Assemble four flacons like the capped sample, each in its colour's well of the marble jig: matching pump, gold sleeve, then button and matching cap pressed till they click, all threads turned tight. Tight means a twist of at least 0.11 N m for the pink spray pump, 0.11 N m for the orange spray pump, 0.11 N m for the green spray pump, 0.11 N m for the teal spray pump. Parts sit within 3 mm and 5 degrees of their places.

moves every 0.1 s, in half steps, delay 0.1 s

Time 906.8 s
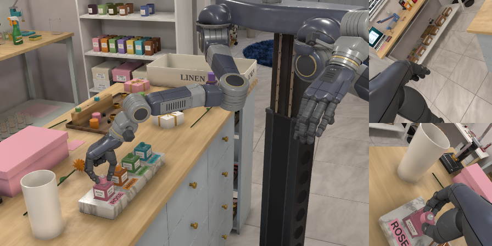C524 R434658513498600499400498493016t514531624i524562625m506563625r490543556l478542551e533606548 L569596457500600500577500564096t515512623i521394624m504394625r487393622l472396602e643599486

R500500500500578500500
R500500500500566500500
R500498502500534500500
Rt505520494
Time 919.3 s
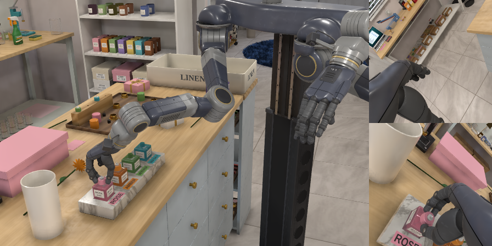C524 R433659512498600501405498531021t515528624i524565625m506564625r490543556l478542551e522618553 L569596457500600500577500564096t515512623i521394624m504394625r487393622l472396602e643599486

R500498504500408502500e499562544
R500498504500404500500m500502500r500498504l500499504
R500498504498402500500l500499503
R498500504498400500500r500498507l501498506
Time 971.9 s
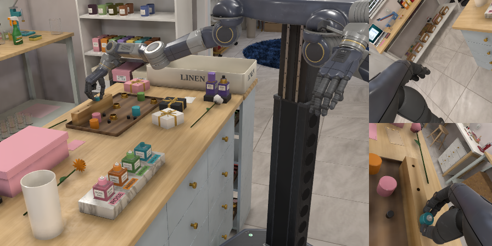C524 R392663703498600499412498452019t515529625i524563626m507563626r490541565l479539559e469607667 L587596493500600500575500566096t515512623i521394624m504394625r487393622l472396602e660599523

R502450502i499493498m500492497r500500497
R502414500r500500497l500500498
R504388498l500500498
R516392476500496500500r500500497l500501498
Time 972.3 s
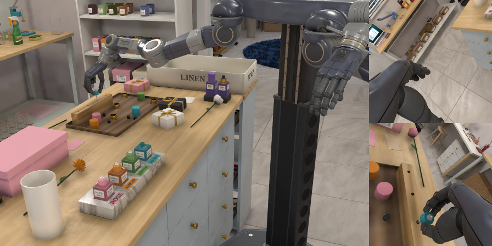C524 R392653703498600499412498452017t515530625i524562625m506562626r490541562l479539556e468603665 L587596493500600500575500566096t515512623i521394624m504394625r487393622l472396602e660599523

R535420435500490500500t501514496l500501498e489486424
R550454401500482500500t501516495i499493498m499491497r500501497l500501498e498508398
R556480385500474500500t502518494i499492497l500501498e510522396
R560494381500470498500t502519494m500490496l500501498e518528406
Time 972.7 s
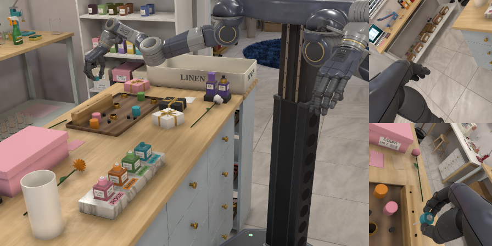C524 R398635690497600499416497446017t515530624i524562625m506562626r490541559l479540553e466600650 L587596493500600500575500566096t515512623i521394624m504394625r487393622l472396602e660599523

R562500383498468498500i498491497m500490496r499501498e526528410
R562502385498466498500t501518495e532528417
R560502383500462498500e536526423
R560502383500460498500e539524429
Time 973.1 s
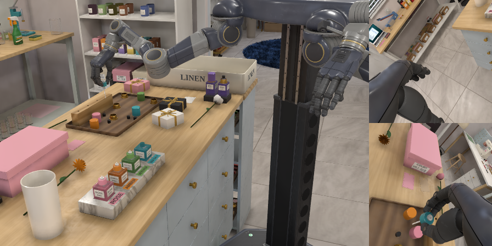C524 R411634664498600499431498428016t515531624i524562625m506562626r490542556l478541551e471606630 L587596493500600500575500566096t515512623i521394624m504394625r487393622l472396602e660599523

R560502383500460498500e543512425
R558502383500460498500e544476411
R560502383498458498500e548450403
R560500383498458498500e554446411
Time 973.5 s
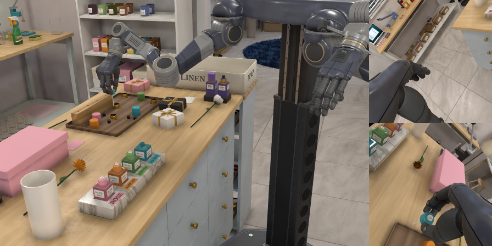C524 R424634638498600499455498411017t515530625i524562625m506562626r490542556l478541551e481607612 L587596493500600500575500566096t515512623i521394624m504394625r487393622l472396602e660599523

R560500385500460498500e562460423
R558500387500462500500e569464429
R556500387500464500500e569444435
R558498387500466498500e575424439
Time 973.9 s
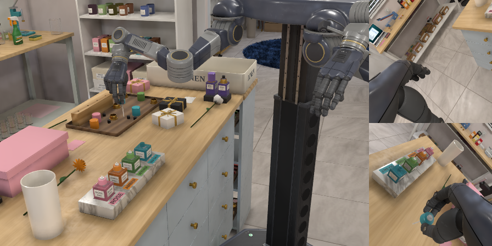C524 R438634612499600498485498401017t515530625i524562625m506562626r490542556l478541551e495597594 L587596493500600500575500566096t515512623i521394624m504394625r487393622l472396602e660599523

R558498385500468498500e575418451
R556502389498472500500e573436461
R554506395498476500500e571472473
R544514415500482500500e556498481
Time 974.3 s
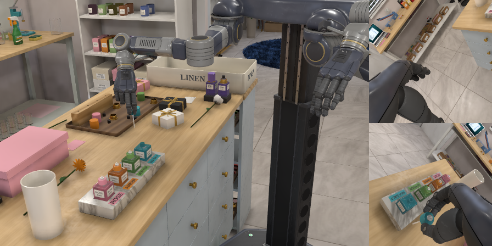C524 R451635586500600498509498400017t515530625i524562625m506562626r490542556l478541551e512581583 L587596492500600500575500566096t515512623i521394624m504394625r487393622l472396602e660599523

R529524443500490500500e534508489
R517522470498496500500
R506512492498498500500
hold
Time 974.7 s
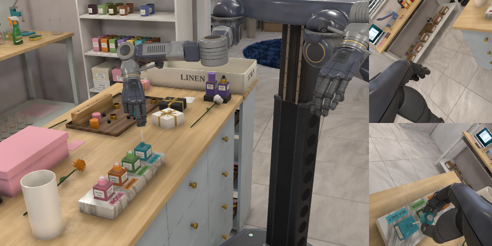C524 R458639571500600499518499402017t515530625i524562625m506562626r490542556l478541551e521582580 L587596492500600500575500566096t515512623i521394624m504394625r487393622l472396602e660599523

hold
hold
Rt503519494r500501500
hold
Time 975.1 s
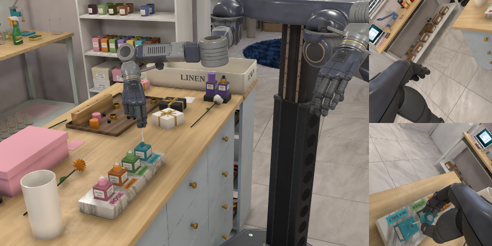C524 R458639571500600498519498402017t515530625i524562625m506562626r490542556l478541551e521582580 L587596493500600500575500566096t515512623i521394624m504394625r487393622l472396602e660599523

hold
R498498504
hold
hold
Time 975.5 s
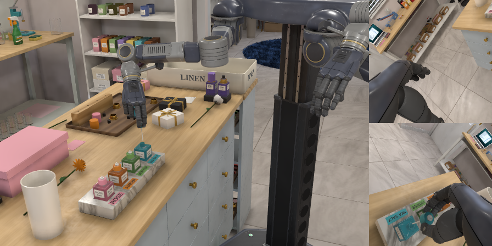C524 R458639571500600498519498402017t515530625i524562625m506562626r490543556l478541551e521582580 L587596493500600500575500566096t515512623i521394624m504394625r487393622l472396602e660599523

hold
R502510504500500504500
R502524506500500508500
R502536506
R500546506
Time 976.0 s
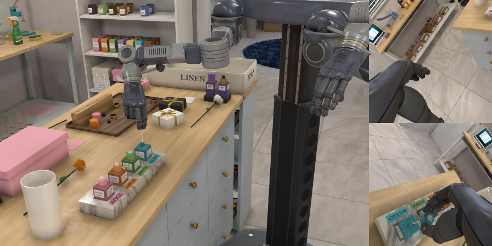C524 R458642572497600498519499402017t515530625i524562625m506562626r490543556l478541551e522584580 L587596493500600500575500566096t515512623i521394624m504394625r487393622l472396602e660599523

R500546504
R500542502e498518502
R500530502e496510502
R500518504
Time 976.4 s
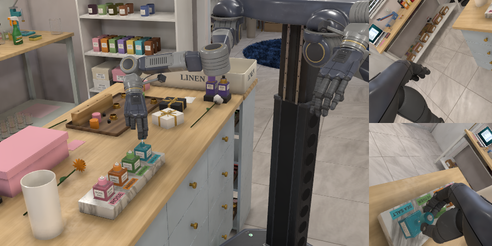C524 R458652572497600498519499402017t515530625i524562625m506562626r490543556l478541551e522589580 L587596493500600500575500566096t515512623i521394624m504394625r487393622l472396602e660599523

R502508504
Rt501519494
hold
hold
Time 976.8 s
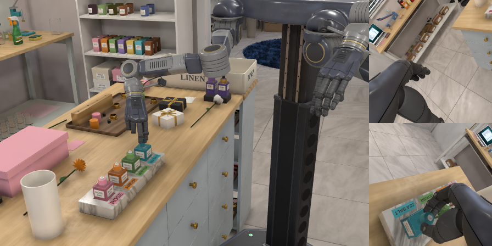C524 R458655572497600498519499402017t515530625i524562625m506562626r490543556l478541551e522590580 L587596493500600500575500566096t515512623i521394624m504394625r487393622l472396602e660599523

R498500502
R498502502
R500504502
R500504504500500502500
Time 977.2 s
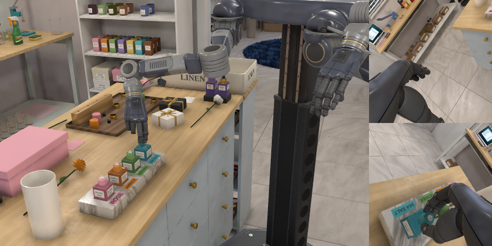C524 R458655572497600498519499402017t515530625i524562625m506562626r490543556l478541551e522591580 L587596493500600500575500566096t515512623i521394624m504394625r487393622l472396602e660599523

R500506504
R500506502
hold
hold
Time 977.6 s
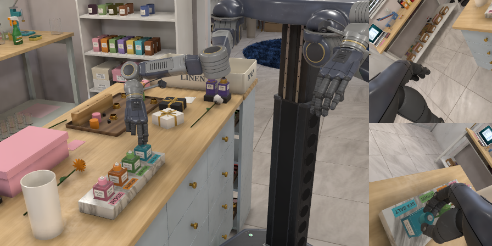C524 R457656572496600498519499402017t515530625i524562625m506562626r490543556l478541551e522592580 L587596493500600500575500566096t515512623i521394624m504394625r487393622l472396602e660599523

R502500504
hold
Rt502520493
R500502502t502521493i498490497m500490496
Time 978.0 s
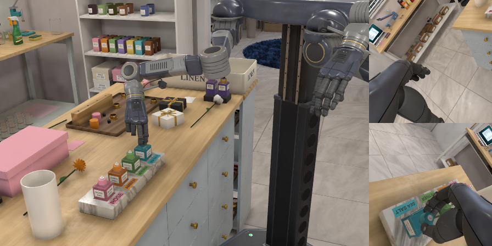C524 R458656572496600498519499402016t515530625i524562625m506562626r490543556l478541551e522592580 L587596493500600500575500566096t515512623i521394624m504394625r487393622l472396602e660599523

R500504502500506500500
R500502502500532500500
R500500502500560500500e548482489
R500502502500582500500
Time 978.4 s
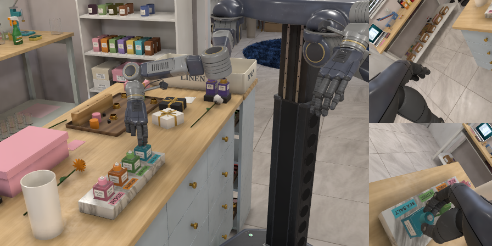C524 R458657572496600499509499400016t515531625i523562625m507562626r490543556l478541551e525592580 L587596493500600500575500566096t515512623i521394624m504394625r487393622l472396602e660599523

R500502502500598500500e592474490
R500502504500604500500
R500502504500600500500e590464502
R500502502502584500500
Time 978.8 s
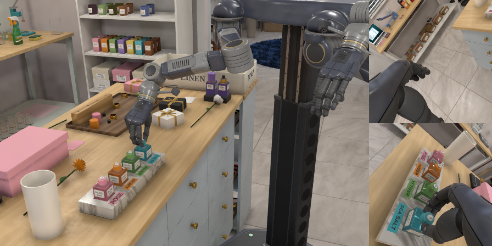C524 R458657572497600501442499418016t514531625i523562625m507562626r490543556l478541551e543586578 L587596493500600500575500566096t515512623i521394624m504394625r487393622l472396602e660599523

R500502504502566500500e532446507
R500502504502558500500
R500502504502554500500e512458504
R500502502500548502500
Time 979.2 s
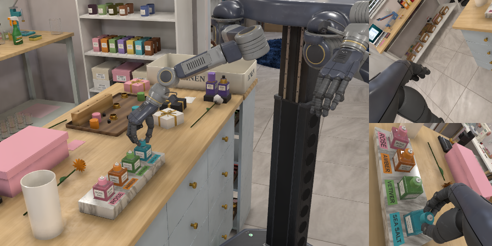C524 R458657572498600503408500461016t514531625i523562625m507562626r490543556l478541551e552575579 L587596492500600500575500566096t515512623i521394624m504394625r487393622l472396602e660599522

R500502502500546500500e526536503
R500500502500546500500
R500500502500548500500
R500502502500558498500
